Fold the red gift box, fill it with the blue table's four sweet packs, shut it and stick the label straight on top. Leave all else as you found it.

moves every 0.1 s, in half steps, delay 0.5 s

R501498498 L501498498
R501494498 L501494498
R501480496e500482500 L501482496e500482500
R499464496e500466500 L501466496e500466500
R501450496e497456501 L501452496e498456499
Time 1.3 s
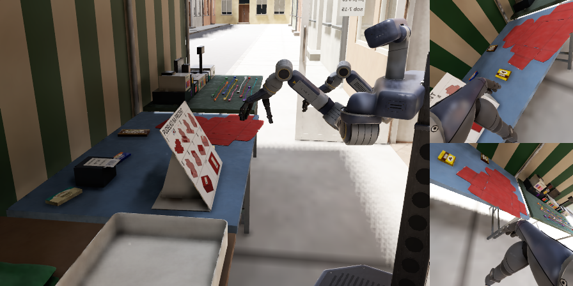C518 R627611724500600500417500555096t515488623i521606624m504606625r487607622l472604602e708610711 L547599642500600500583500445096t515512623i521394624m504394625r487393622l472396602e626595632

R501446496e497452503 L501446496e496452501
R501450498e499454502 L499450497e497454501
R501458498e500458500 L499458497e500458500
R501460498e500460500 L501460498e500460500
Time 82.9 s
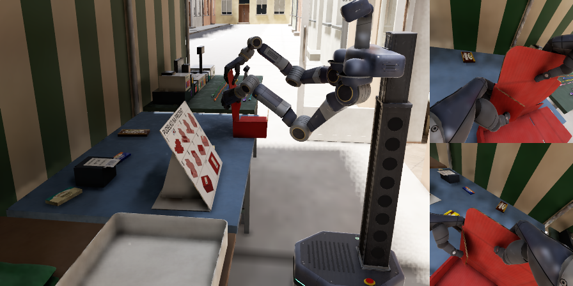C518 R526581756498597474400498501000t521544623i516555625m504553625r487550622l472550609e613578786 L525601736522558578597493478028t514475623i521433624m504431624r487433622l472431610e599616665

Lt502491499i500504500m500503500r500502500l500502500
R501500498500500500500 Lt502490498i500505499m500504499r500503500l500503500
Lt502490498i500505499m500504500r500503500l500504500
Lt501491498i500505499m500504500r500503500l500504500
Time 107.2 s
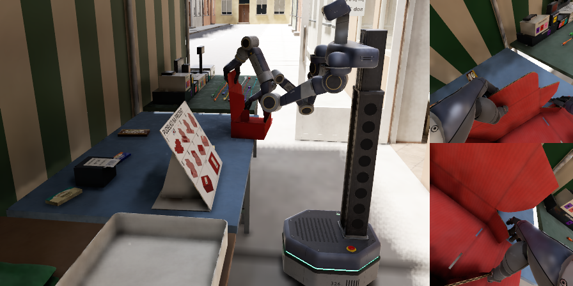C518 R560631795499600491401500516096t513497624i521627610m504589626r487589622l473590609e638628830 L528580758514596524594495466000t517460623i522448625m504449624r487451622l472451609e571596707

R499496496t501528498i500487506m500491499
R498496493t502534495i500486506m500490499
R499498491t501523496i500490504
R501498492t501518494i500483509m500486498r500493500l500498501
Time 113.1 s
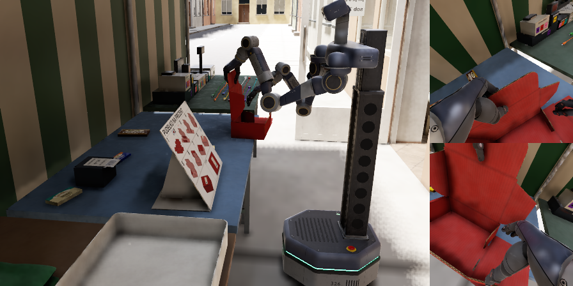C518 R568617792491593465401495514096t515488623i521606624m504607625r487607621l472605602e646634820 L528580758515596524594494466000t517460623i522448625m504449624r487451622l473451609e571596707

R550562575483492507500e487504483
R549564572485492507500
R545566565485494505500 Lt502470485l499501500
R529576533490496503500
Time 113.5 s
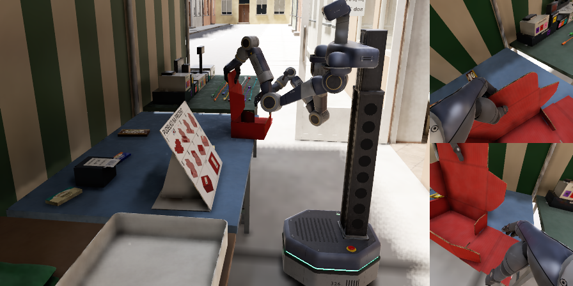C518 R580625810485585449401489511096t515488623i521606624m504606625r487607621l472605602e652641798 L528580758515596524594494466000t516460623i518448625m504449624r487451622l472451609e571596707

R507584498497498501500
R492566469500500500500
R487540457
R489524460
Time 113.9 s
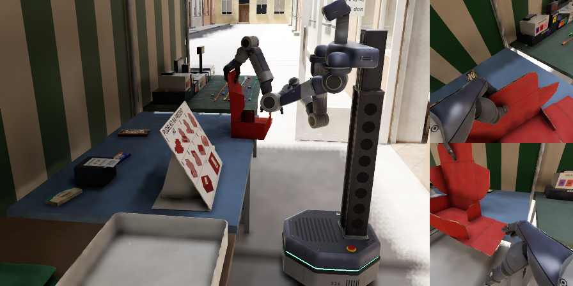C518 R590638826482576437402483508096t515488623i521606624m504606625r487607621l472605602e651641797 L528580758515596524594494466000t516460623i518448625m504449624r487451622l473451609e571596707

R490516467
R494506481
R498500493
hold
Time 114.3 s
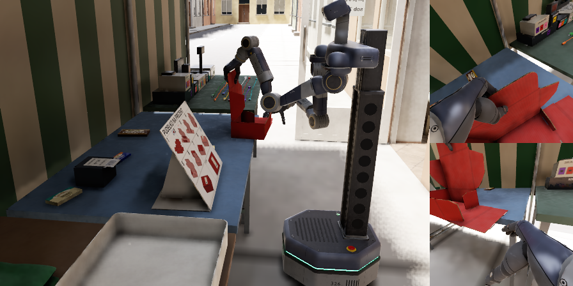C518 R591653824482573434402482508096t515488623i521606624m504606625r487607621l472605602e649642787 L528580758515596524594494466000t516460623i518448625m504449624r487451622l472451610e571596707

hold
Lt501470485l499500499
hold
hold
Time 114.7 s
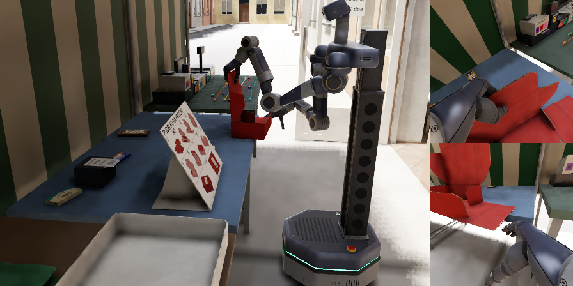C518 R590656819482573434402482508096t515488623i521606624m504606625r487607621l472605602e648642783 L528580758515596524594494466000t516460623i518448625m504449624r487451622l472451610e571596707

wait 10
R505498515t500508501i500493501m500495500r500495500l500497502
R511494534t500516501i500485501m500487500r500487500l501491505 L503514499
R516484546t500515501i500486501m500487501r500487500 L503510499i501519491r501505498
R516472546t500506500i500490500m500487500r500487500l500491504 L503504499
R515454531t500504500m500495500r500494500l500497502 L503500499t500470485i500517492
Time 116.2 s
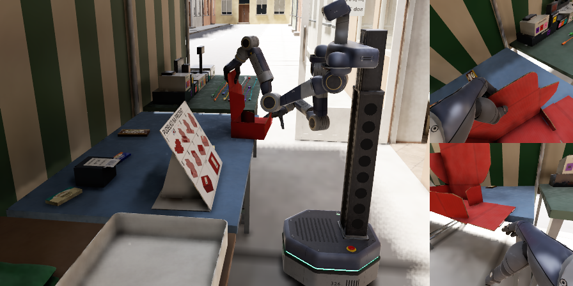C518 R590656819482573434402482508096t515488623i521606624m504606625r487607621l472605602e648642783 L528580758514596524594494466000t516460623i518448625m504449624r487451622l471451609e571596707

R510440508503500499500t500501500i500501500m500501500r500496500l500497501 L504496499i498515493
R492446480513502494500t500508500i500498500m500499500l500496501 L504496499i498514494l502501500
R473458457525506490500t500501500i500499500m500497500 Li499516493
R462464444530508487500t500506500i500496500m500497500 Li499519491m501509495r501503499
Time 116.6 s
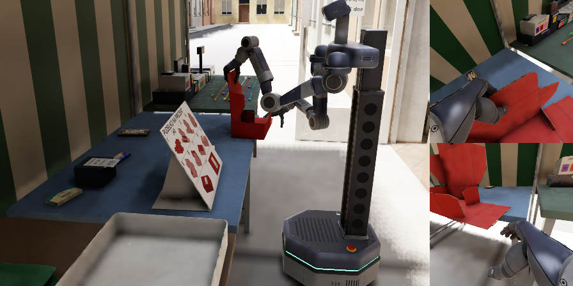C518 R592653828482573434402482508072t515504624i521590626m504591625r488592621l472595607e650642792 L528580758515596524594494466000t516460623i521448625m504449624r486451622l471451609e571596707

R460466446532508488500t500498500i500501500 Li495513494
R461468448532508488500i500501500 Li494509496
R461466448532506488500 Li496513494r501504498
R462466446530506487500 L503504499i497517492
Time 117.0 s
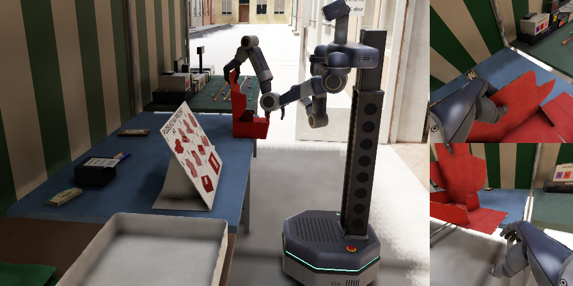C518 R592643827484578440401485508065t515508625i521588626m504589625r488588621l473588609e650642793 L528579758515596524594493467000t517459623i523446626m504449625r487452622l472451609e570595708

R464468447530508487500 L503510499
R465472454527508490500 L501514496
R471476462522506493500 L503518499i494514494r501501499
R485486478514502496500
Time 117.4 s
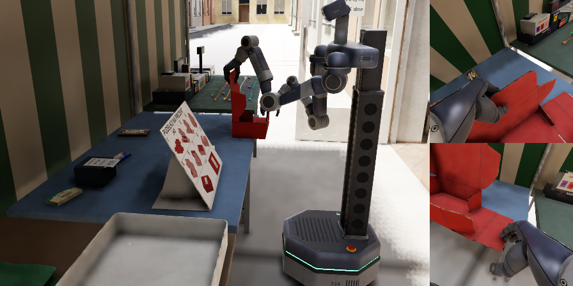C518 R583636816490592462401493511065t515507625i521587626m504588625r488588621l473586610e649642790 L528579758515596524594493467000t517459623i523445626m505449625r487452622l473452609e570595708

Li495516493r501502499
R501500498500500500500 Li497519491
R500500500
hold
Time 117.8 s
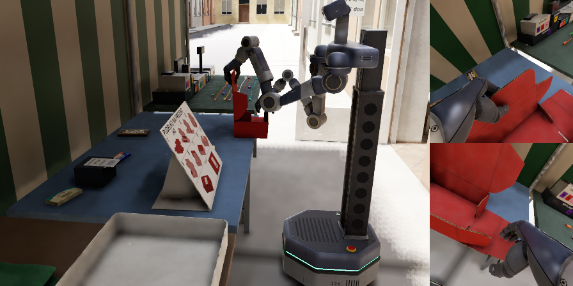C518 R575630806496598483401499516065t515507624i521587626m504588625r488588621l473586610e646641801 L528580758514596525594494467000t519459624i526446626m505450624r487453621l473452609e571596707

R499500497 Li495517492r500502499
R491502484503498499500 L500518500497496497500
R482504468504496499500 L498518499497492497500
R473506461506496500500 Li496518492
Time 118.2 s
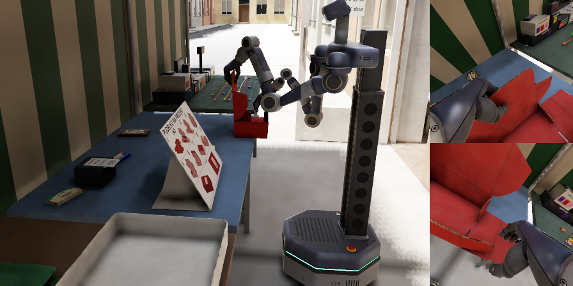C518 R574629805498599487401500516065t515507624i521587626m504588625r488588621l473586610e645640802 L528580758514596525594495467000t518459623i524446626m505449624r488452621l473452609e571597707

R469506462506496500500
R463502472504496499500
R458500481 Li494517492
R459500479498500499500
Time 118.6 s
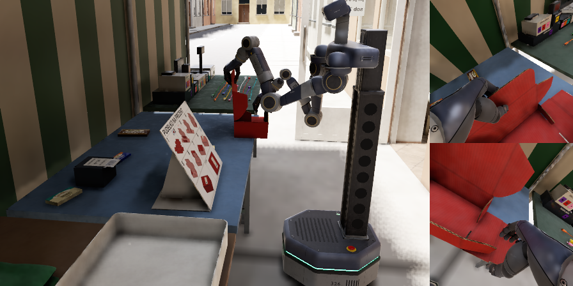C518 R571629802498599488401500515065t515507624i521587626m504588625r488588621l473586610e644640803 L527580758514596525595494470000t518459623i523446626m505449624r487452622l473452609e571596708

R461500472496500501500e469486527 Li497520491
R471500462493500502500 Lt498472486i502523489m500510495
R479500457493500502500t502501500
R487498453493500502500t503501500 Li498519491
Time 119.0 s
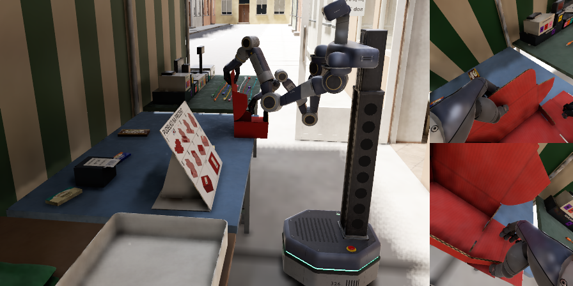C518 R562630795499600491401500512066t514506624i521587626m504588625r488588621l473586610e638638808 L527580758514596525595494470000t518458623i518446625m505449624r487452622l473452609e571596708

R491498452493500502500
R495500454t504500500
R497500461496500501500
R498500476
